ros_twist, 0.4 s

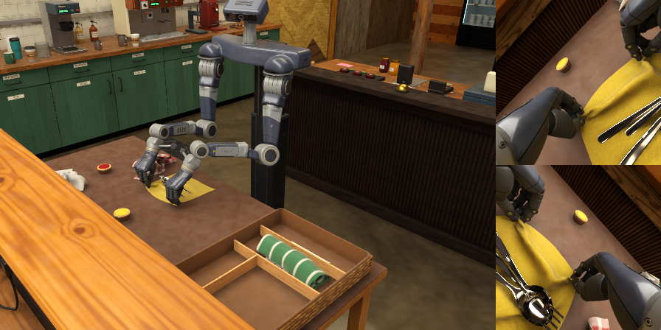R 561 -111 16, 2 0 -100, 97 25 2, 0, tips 18 50 121, 25 58 126, 5 39 117, -10 43 56, -22 42 51. L 565 87 15, 0 0 -100, -98 21 0, 0, tips 17 -45 122, 23 -56 125, 4 -52 123, -13 -50 122, -28 -52 109. Base. Camera 1514 1401 964, -65 -62 -44, -69 72 0

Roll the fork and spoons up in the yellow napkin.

right_twist: {linear: {x: -0.020, y: -0.004, z: 0.054}, angular: {x: 0.01, y: 0.04, z: 0.00}}
right_gripper: {position: 0.000}
right_thumb: {thumb_x: 0.000, thumb_y: 0.000, thumb_z: 0.000}
right_index: {index_x: 0.000, index_y: 0.000, index_z: 0.000}
right_middle: {middle_x: 0.000, middle_y: 0.000, middle_z: 0.000}
right_ring: {ring_x: 0.000, ring_y: 0.000, ring_z: 0.000}
right_little: {little_x: 0.000, little_y: 0.000, little_z: 0.000}
left_twist: {linear: {x: -0.018, y: 0.007, z: 0.051}, angular: {x: 0.00, y: 0.00, z: 0.00}}
left_gripper: {position: 0.000}
left_thumb: {thumb_x: 0.000, thumb_y: 0.000, thumb_z: 0.000}
left_index: {index_x: 0.000, index_y: 0.000, index_z: 0.000}
left_middle: {middle_x: 0.000, middle_y: 0.000, middle_z: 0.000}
left_ring: {ring_x: 0.000, ring_y: 0.000, ring_z: 0.000}
left_little: {little_x: 0.000, little_y: 0.000, little_z: 0.000}
cmd_vel: {linear: {x: 0.000, y: 0.000}, angular: {z: 0.000}}
